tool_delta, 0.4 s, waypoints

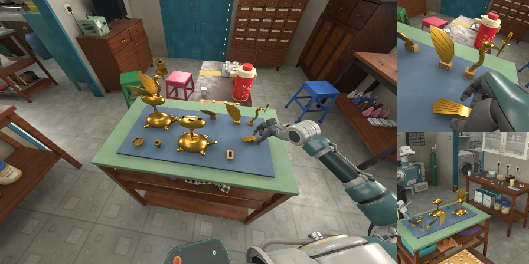R 271 534 429, -39 92 7, 16 -1 99, 20, tips 15 22 125, 15 71 125, 6 44 74, -10 40 66, -22 39 60. Base. Camera 586, 0 76 65, 100 0 0

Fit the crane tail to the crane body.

R500499507500500500499t500501500i500500500m500500500r500500499l500500500 B500500500
